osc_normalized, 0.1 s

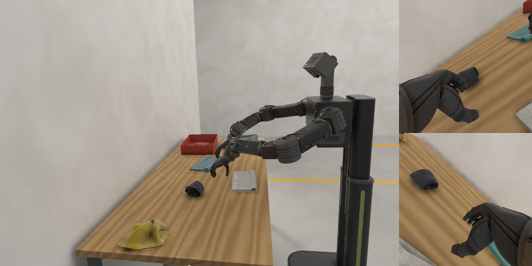R 602 -99 130, -1 9 -100, 100 9 0, 55, tips 12 5 104, 18 73 106, 3 73 105, -11 73 103, -23 75 92. L 591 164 127, -1 -21 -98, -100 7 0, 49, tips 13 -8 104, 18 -70 105, 4 -70 105, -10 -71 102, -23 -73 92. Base. Camera 409 1580 676, 19 -96 -22, -98 -18 -6

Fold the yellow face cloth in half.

[0.000, 0.000, 0.000, 0.000, 0.000, 0.000, -0.37, 0.000, 0.000, 0.000, 0.000, 0.000, 0.000, 0.000, 0.000, 0.000, 0.000, 0.000, 0.000, 0.000, 0.000, 0.000, 0.000, 0.000, 0.000, 0.000, 0.000, 0.000, -0.23, 0.000, 0.000, 0.000, 0.000, 0.000, 0.000, 0.000, 0.000, 0.000, 0.000, 0.000, 0.000, 0.000, 0.000, 0.000, 0.091, 0.144, 0.000]
